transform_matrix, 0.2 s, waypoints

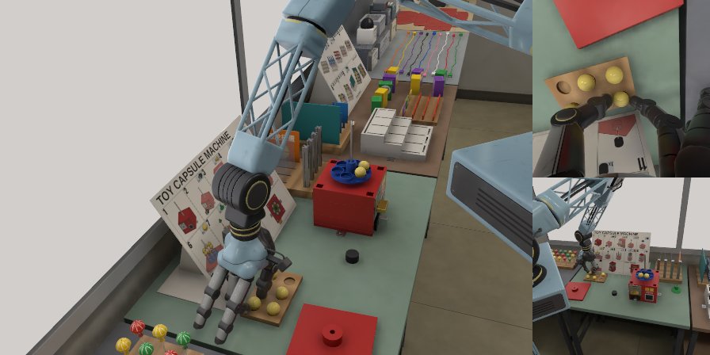R 387 507 36, 0 0 -100, -51 86 0, 27, tips 0 -26 176, 30 125 157, 0 24 178, -30 125 157. Camera -342 672 785, 82 -24 -52, -32 -94 -7
matrix: -0.863 -0.505 -0.001 0.387 -0.505 0.863 0.002 0.507 0.000 0.002 -1.000 0.036; gripper: 0.027; thumb: 0.000 -0.026 0.176; index: 0.030 0.125 0.157; middle: 0.000 0.024 0.178; ring: -0.030 0.125 0.157

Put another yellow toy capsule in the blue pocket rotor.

matrix: -0.862 -0.507 -0.001 0.387 -0.507 0.862 0.004 0.507 -0.001 0.004 -1.000 0.035; gripper: 0.007; thumb: 0.000 -0.010 0.170; index: 0.030 0.120 0.161; middle: 0.000 0.001 0.169; ring: -0.030 0.120 0.161
